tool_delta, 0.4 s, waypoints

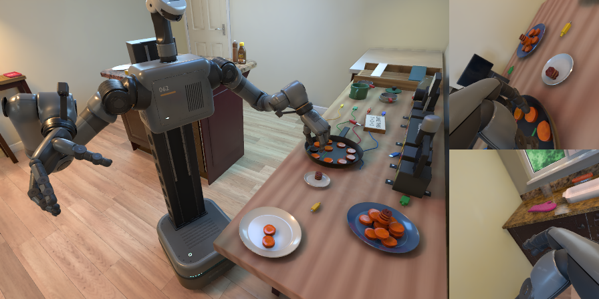R -299 284 359, 79 46 -40, -49 9 -87, 96, tips 17 -13 122, 29 106 123, 6 107 125, -18 107 121. L 322 510 788, 23 97 9, -52 4 85, 23, tips 17 -19 123, 26 -74 125, 6 -44 75, -13 -40 66. Camera 576, -4 54 84, 100 7 0

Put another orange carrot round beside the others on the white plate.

R500500500 L498502510499500497500t500499500i500501500m500500500r500500500
